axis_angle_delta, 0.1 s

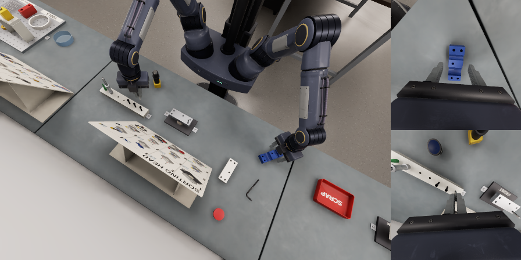R 552 -181 979, 0 -1 -100, -57 82 -1, 5. L 436 470 903, 0 0 -100, 65 76 0, 62. Base. Camera 838 204 1648, -37 -13 -92, -50 86 9

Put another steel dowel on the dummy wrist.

right position: -1.1 6.7 0.4; rotation: 0.02 0.00 -1.00 24.3; gripper: 0.0
left position: 0.0 0.0 0.0
base: 0.0 0.0 0.0
